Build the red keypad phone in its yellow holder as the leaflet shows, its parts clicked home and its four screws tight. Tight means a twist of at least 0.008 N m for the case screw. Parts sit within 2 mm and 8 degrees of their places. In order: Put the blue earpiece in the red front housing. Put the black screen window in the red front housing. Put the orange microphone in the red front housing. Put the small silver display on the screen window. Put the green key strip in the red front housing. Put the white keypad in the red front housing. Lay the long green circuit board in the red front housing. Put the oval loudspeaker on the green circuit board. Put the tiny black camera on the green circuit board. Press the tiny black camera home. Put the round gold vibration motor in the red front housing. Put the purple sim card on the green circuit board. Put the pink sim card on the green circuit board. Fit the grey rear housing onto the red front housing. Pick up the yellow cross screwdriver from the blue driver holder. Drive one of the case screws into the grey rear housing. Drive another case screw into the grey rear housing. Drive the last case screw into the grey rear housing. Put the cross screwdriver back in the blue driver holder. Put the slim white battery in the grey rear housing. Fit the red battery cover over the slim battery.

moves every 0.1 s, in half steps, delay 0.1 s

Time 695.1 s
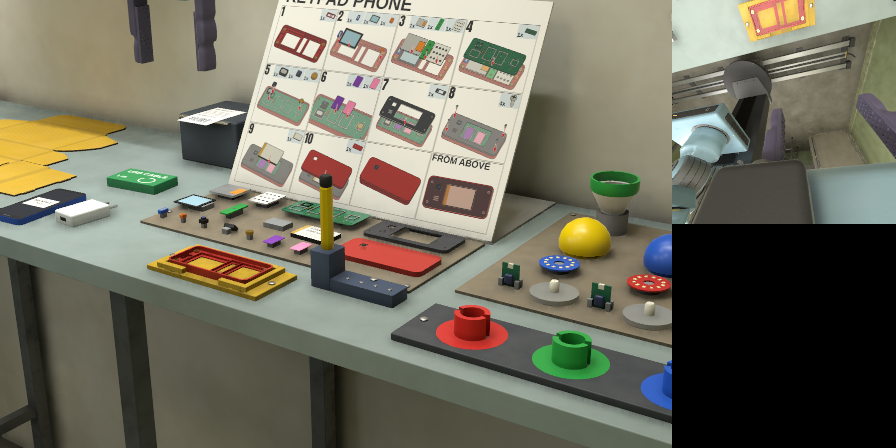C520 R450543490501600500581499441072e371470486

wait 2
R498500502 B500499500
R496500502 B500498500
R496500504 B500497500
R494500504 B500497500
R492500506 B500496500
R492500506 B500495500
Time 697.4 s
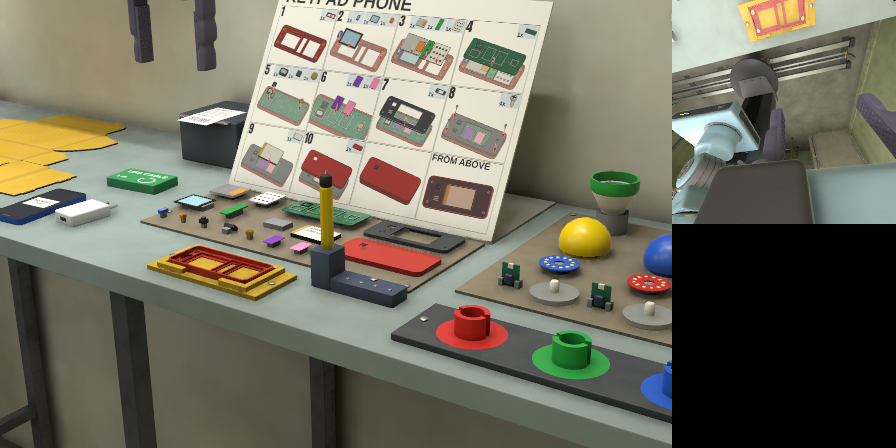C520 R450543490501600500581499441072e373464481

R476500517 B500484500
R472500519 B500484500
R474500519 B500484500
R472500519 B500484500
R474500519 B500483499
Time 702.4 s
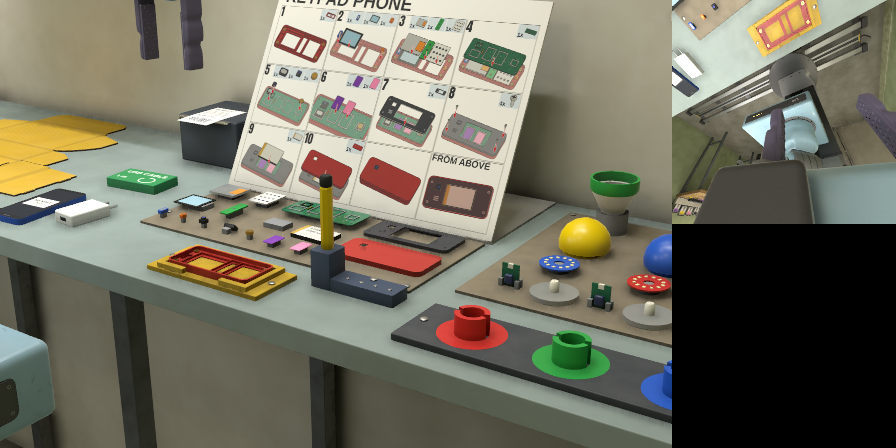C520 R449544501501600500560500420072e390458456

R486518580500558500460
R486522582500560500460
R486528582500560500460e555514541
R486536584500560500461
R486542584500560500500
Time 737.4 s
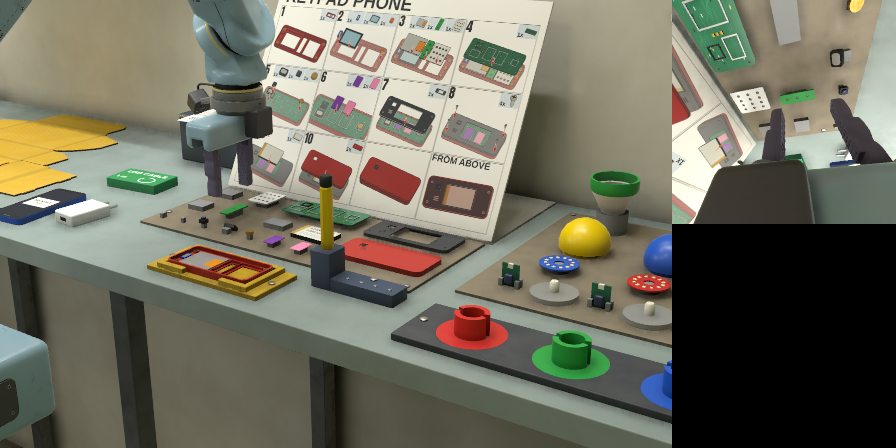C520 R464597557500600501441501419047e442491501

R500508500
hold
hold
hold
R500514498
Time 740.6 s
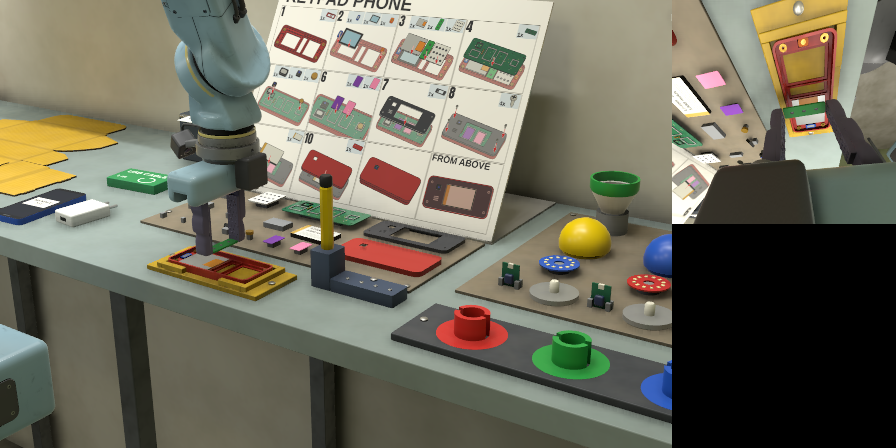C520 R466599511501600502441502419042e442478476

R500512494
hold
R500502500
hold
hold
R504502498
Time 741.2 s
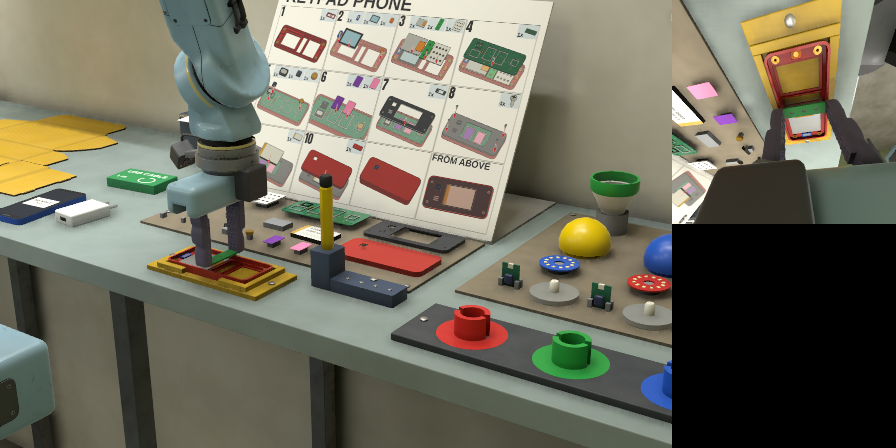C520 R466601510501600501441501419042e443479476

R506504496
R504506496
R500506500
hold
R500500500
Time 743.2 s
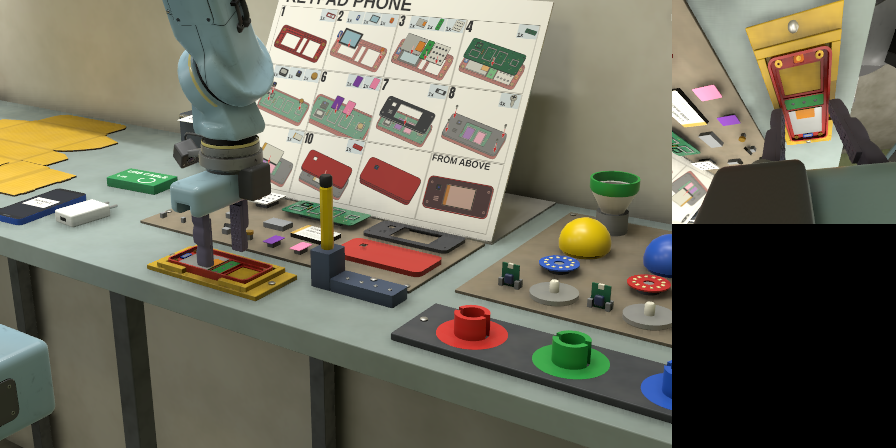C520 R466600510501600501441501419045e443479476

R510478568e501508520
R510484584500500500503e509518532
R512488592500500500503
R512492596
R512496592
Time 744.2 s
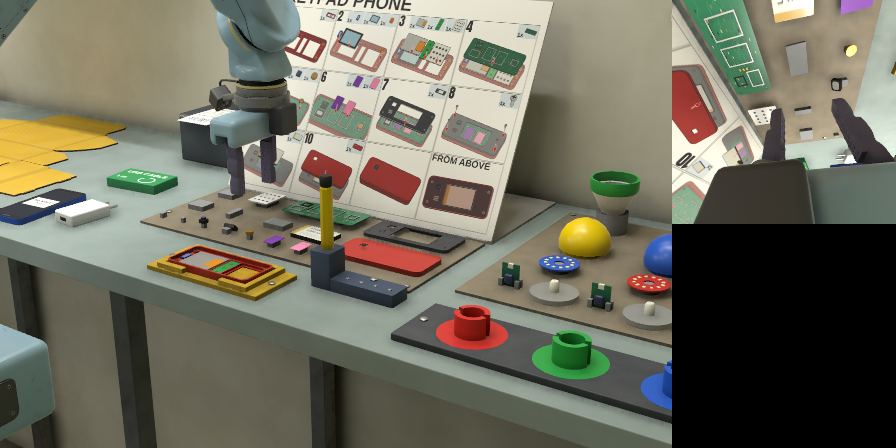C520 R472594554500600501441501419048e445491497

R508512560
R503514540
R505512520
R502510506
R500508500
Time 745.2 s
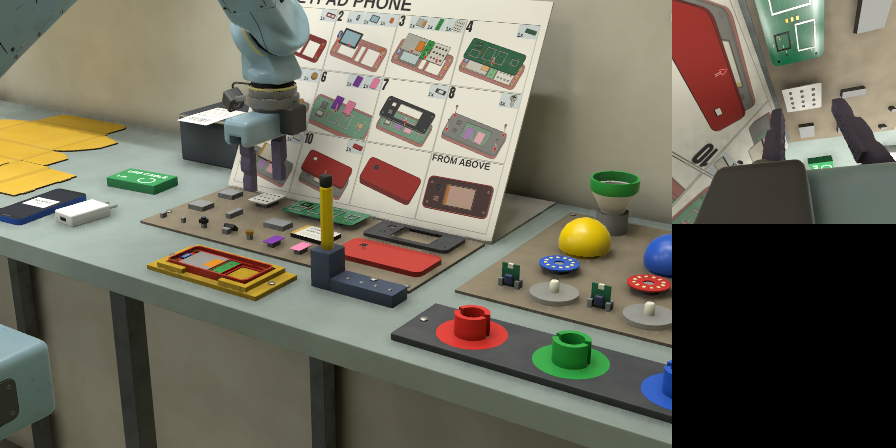C520 R474598568500600501441501419048e447500507

R500528500
R500526500
R500516500
hold
R500502500
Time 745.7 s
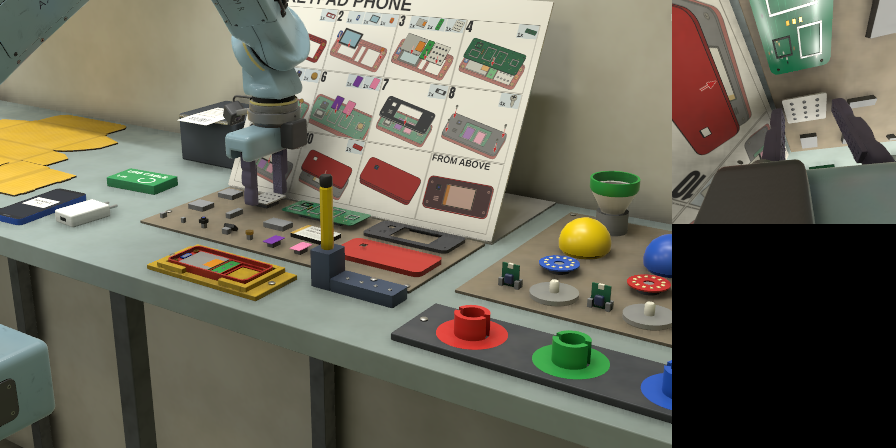C520 R474603568500600501441501419048e448502508

R500500500500500500493
hold
hold
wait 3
R500490498
R500480494
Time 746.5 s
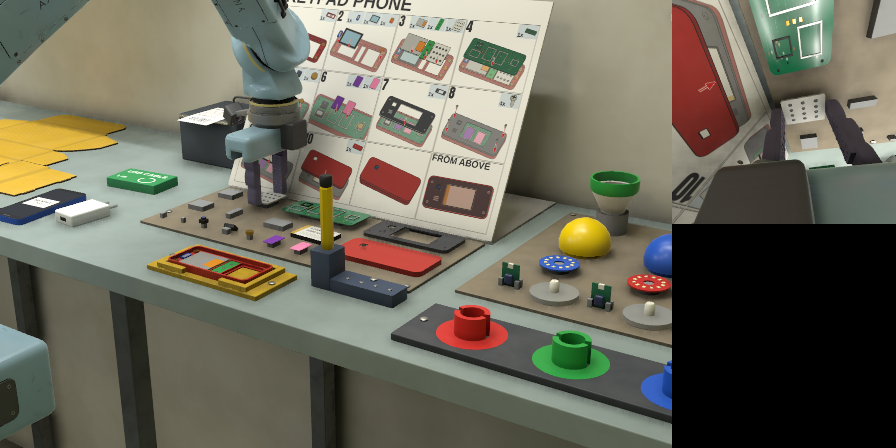C520 R474603568500600501441501419041e448503508

R499476472
R499478448
R496482424
R496488410e500456440
R496492402e500458438
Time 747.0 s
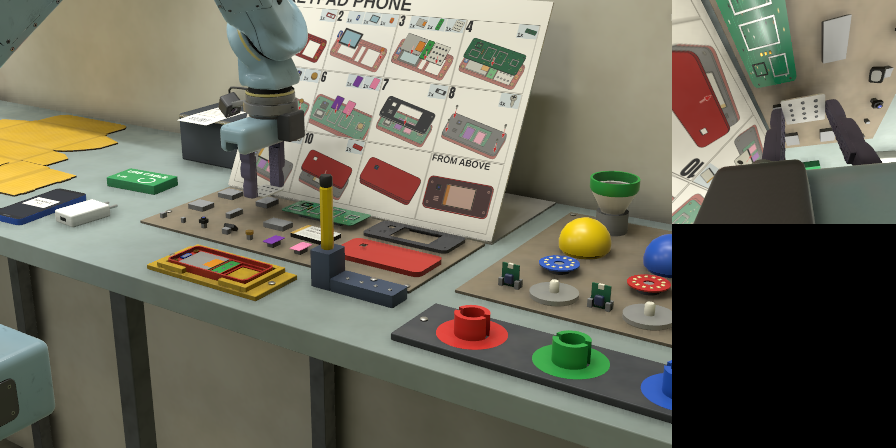C520 R474597555501600501441502419041e447492497

R496496402e496462440
R494498404e495466444
R496500402e495468444
R496500402e495470446
R494504404e495474448
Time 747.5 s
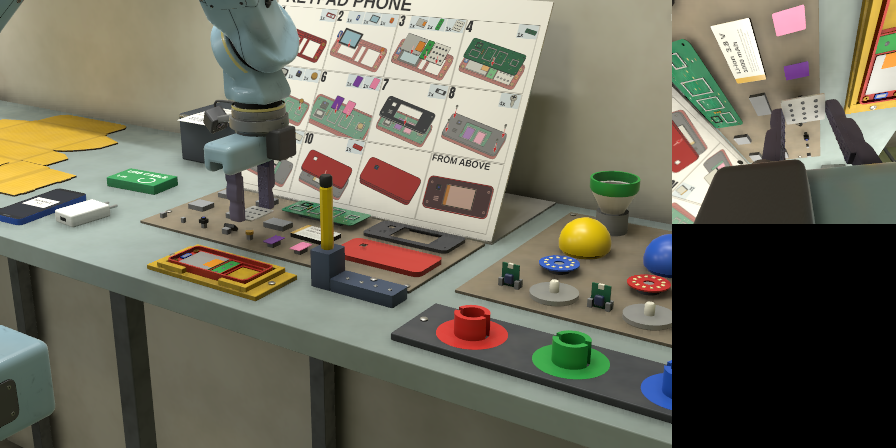C520 R472597529501600502441502419041e445482481

R496506412
R496508418
R496512440
R497516460
R499514480
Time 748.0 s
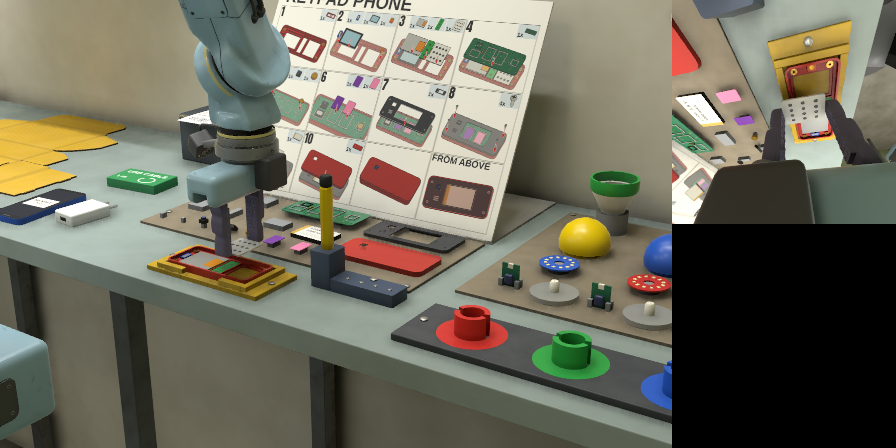C520 R471599509501600502441502419041e445479473

R500510492
R500506500
R500504502
hold
hold
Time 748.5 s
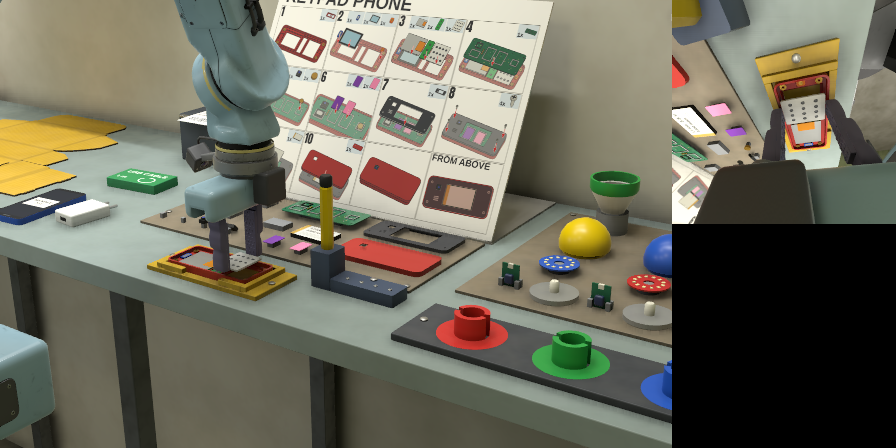C520 R471601506501600501441501419041e446480473

hold
R504502498
R506504496
R504506496
hold
R500502500
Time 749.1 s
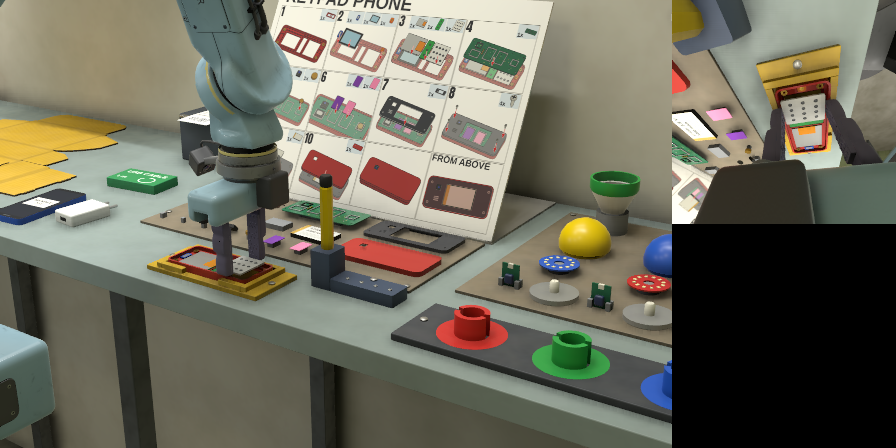C520 R472602506501600501441501419041e446480473

hold
hold
hold
R500500498
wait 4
R500500500500500500503
hold
hold
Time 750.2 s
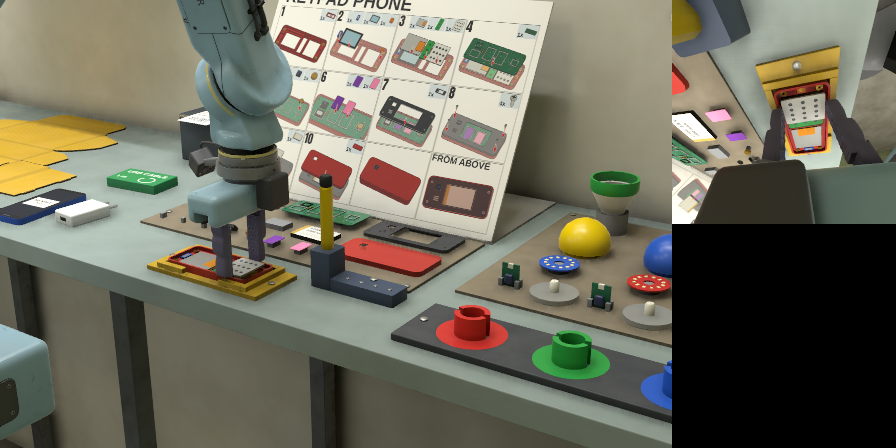C520 R472602505501600501441501419045e447480473

hold
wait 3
R502496502
R502488502
R502482506
R511476522
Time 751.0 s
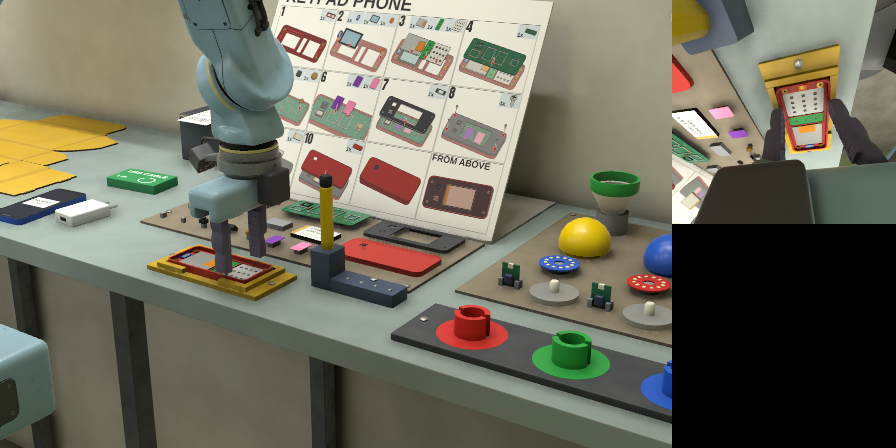C520 R472600506501600501441501419044e446480472

R521472543
R530476567
R536482583500500500488e519524532
R540488591e525534537
R542494589e525536543
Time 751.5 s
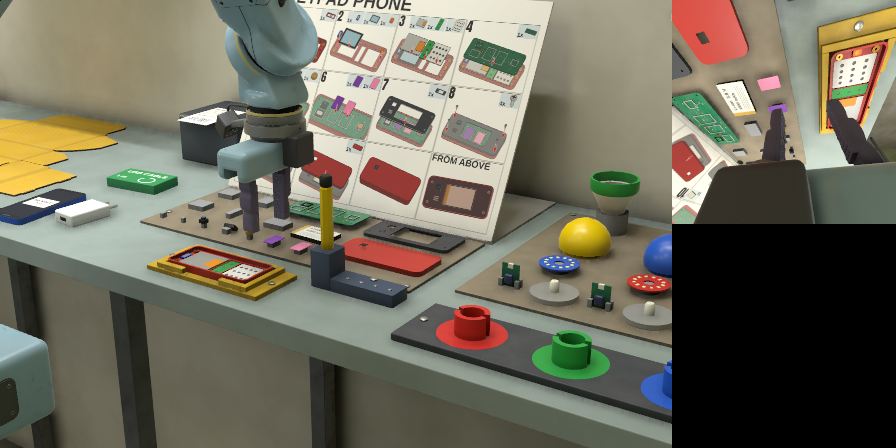C520 R479594522500600501441501419038e447482476

R540498591e523542549
R540502591e523546551
R538504583
R534508575
R525514557
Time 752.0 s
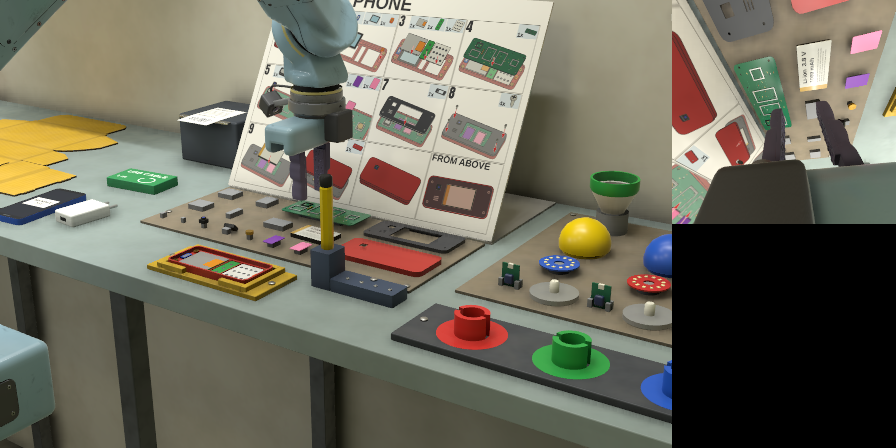C520 R490594545500600501441501419032e453493489

R517516538
R511514520
R504510506
R500506500
hold
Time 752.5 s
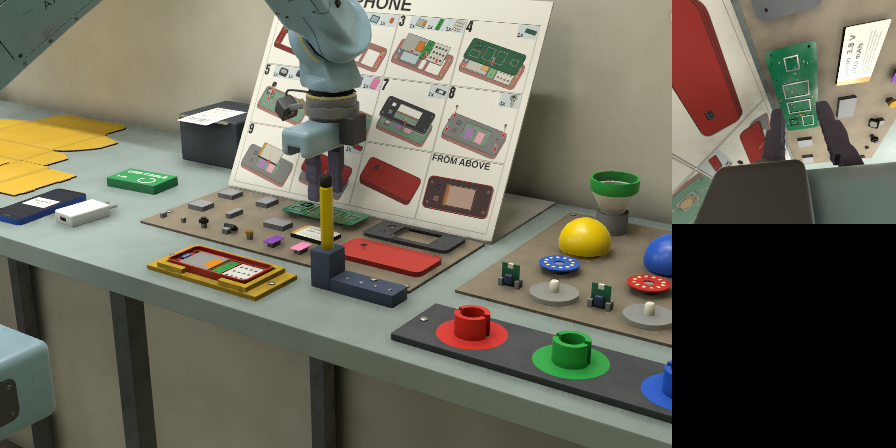C520 R494598552501600501441501419032e456501496

hold
hold
R500514498
R502528498
R502528500
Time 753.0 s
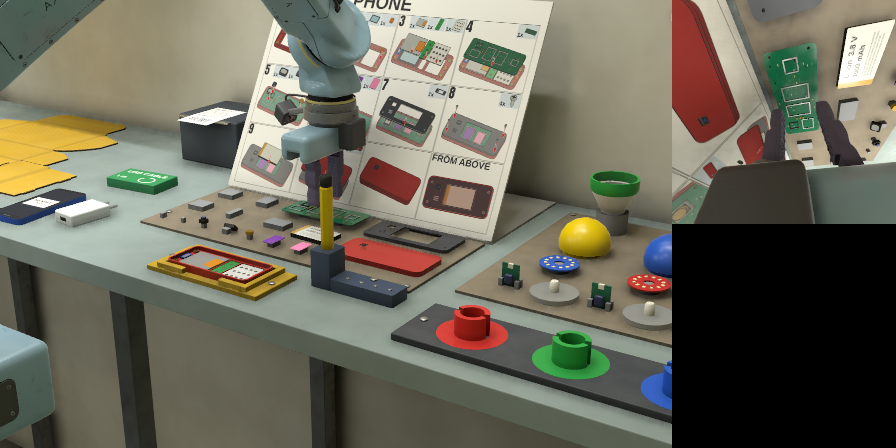C520 R493600552501600501441501419032e456501496

R500516500
hold
hold
R500500500500500500492
hold
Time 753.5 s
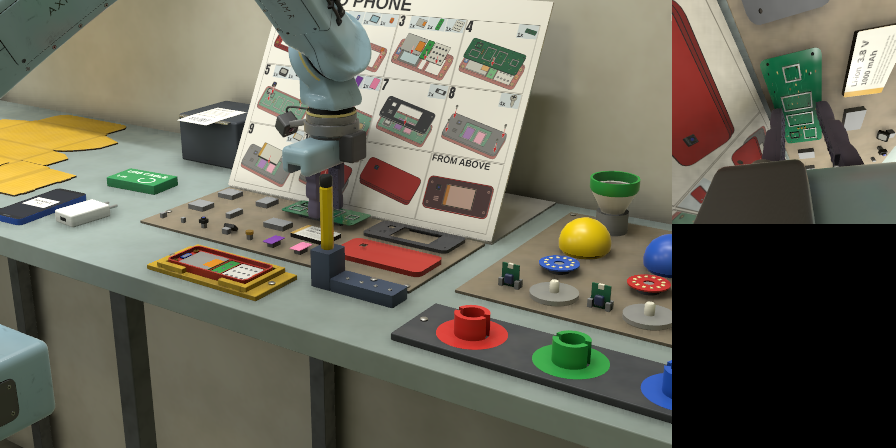C520 R494603552501600501441501419032e457503497

R500500500500500500494
hold
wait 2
R500490500
R498478498
R492466484
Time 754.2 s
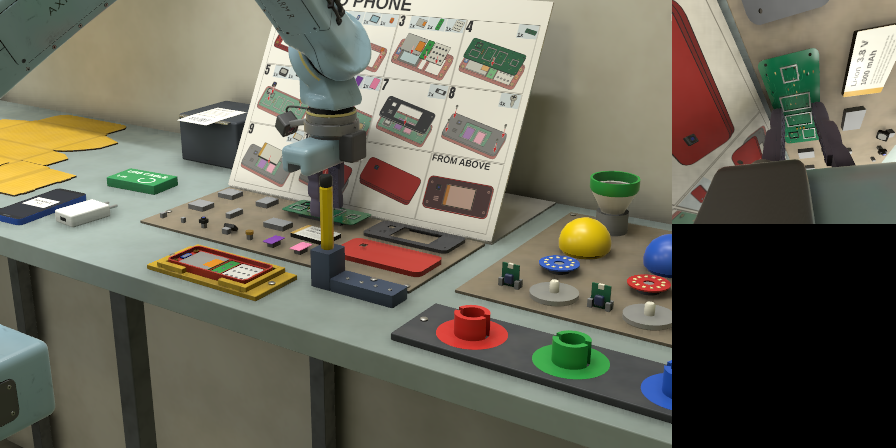C520 R494602552501600501441501419028e457503497

R479462467
R463472443e481450456
R450484423e477444447
R444494413e473446449
R442498411e469448453
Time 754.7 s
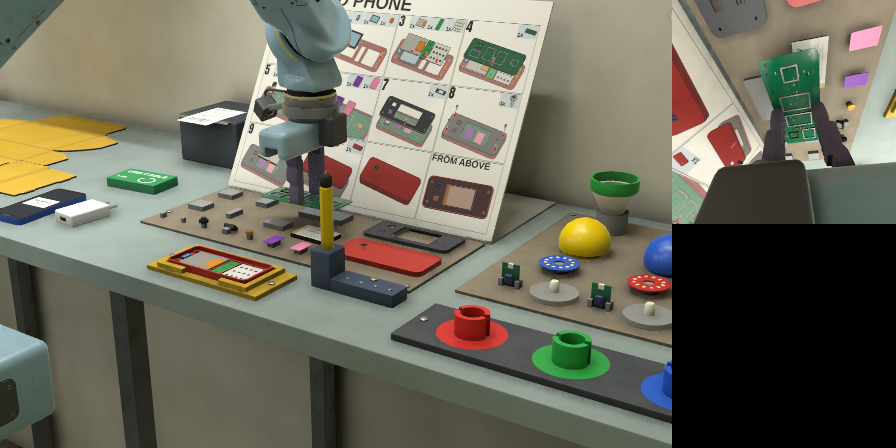C520 R486595541501600501441502419028e452491488

R444502413e469456457
R444506413e469462459
R448510419e473470467
R454512429e479476475
R465518447e490488486
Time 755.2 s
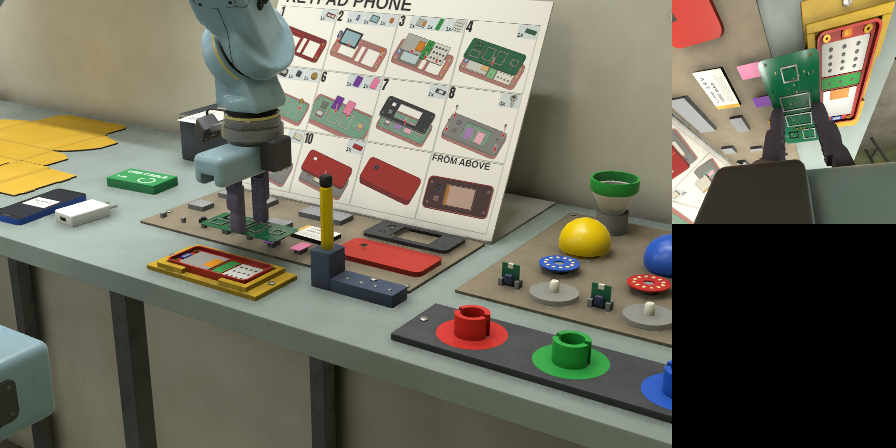C520 R471596518501600501441502419028e444480476

R477520467e500498498
R488520484e504504504
R496514494
R500508500
hold
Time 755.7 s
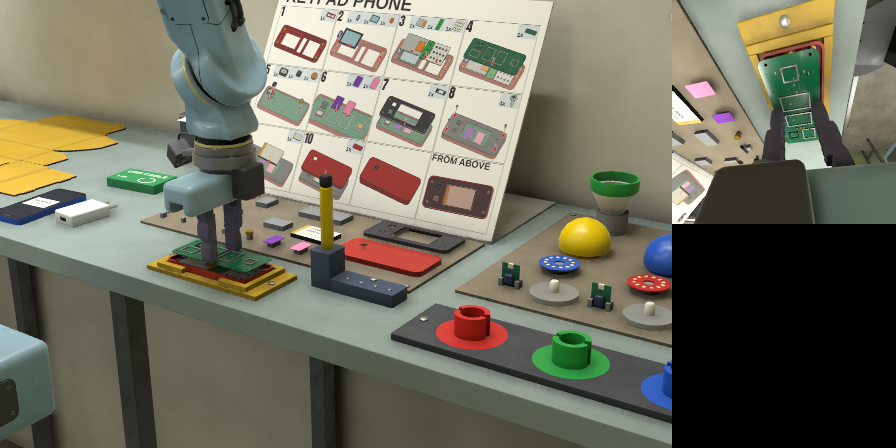C520 R465601509501600501441501419028e443479475

hold
R498502498
R496506496
R498506496
R500504498
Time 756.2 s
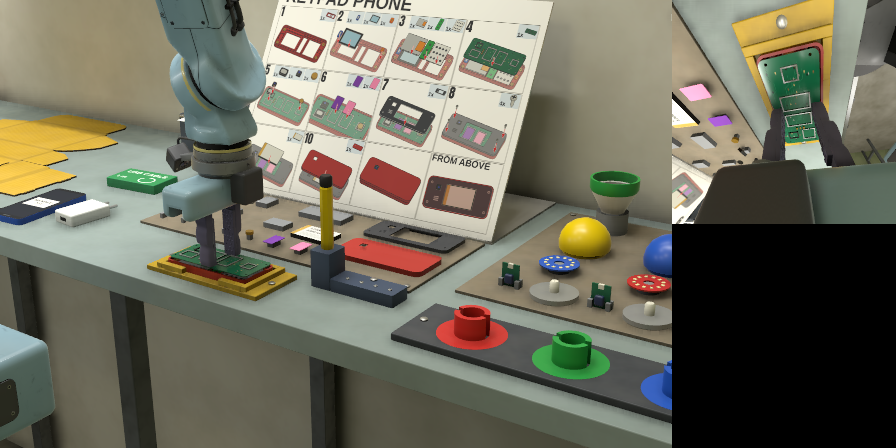C520 R464602509501600501441501419028e443479476

R500502500
hold
hold
R500502500500500500503
hold
hold
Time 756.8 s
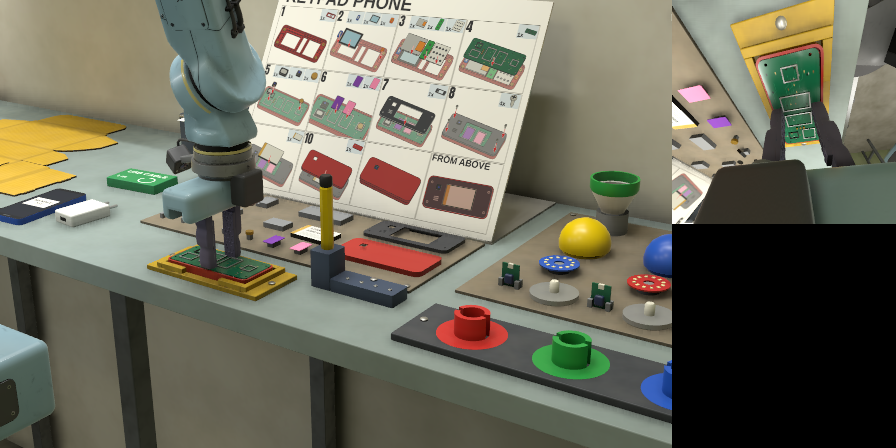C520 R465602509501600501441501419031e443479476

hold
hold
hold
hold
R498500498
hold
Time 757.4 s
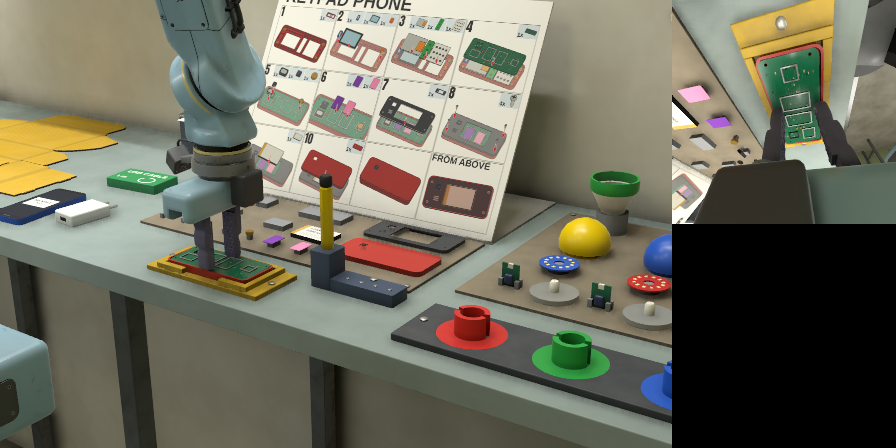C520 R464602509501600501441501419031e443479476

R498500498
hold
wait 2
R502498500
R502496502
R502490502
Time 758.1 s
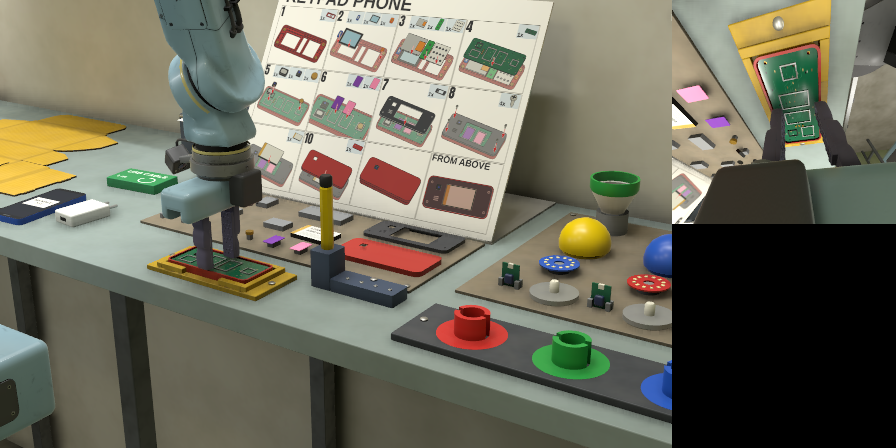C520 R464602508501600501441501419031e443479476

R500484504498494502500
R498480516490474506500
R497480534482450512500
R495484552477428523500
R493488558475416531489
